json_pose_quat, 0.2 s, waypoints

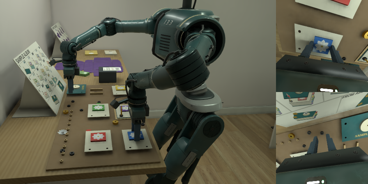R 535 -153 75, 1 1 -100, -3 -100 -1, 28. L 269 235 35, 0 -1 -100, 0 -100 1, 55. Base. Camera 414 1057 527, -17 -92 -36, -99 17 3
{"right": {"position": [0.535, -0.153, 0.075], "rotation": [0.004, -1.000, 0.013, -0.003], "gripper": 0.028}, "left": {"position": [0.269, 0.235, 0.035], "rotation": [0.004, 1.000, -0.002, 0.001], "gripper": 0.055}, "base": [0.000, 0.000, 0.000]}

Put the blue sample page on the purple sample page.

{"left": {"position": [0.269, 0.228, 0.051], "gripper": 0.051}}
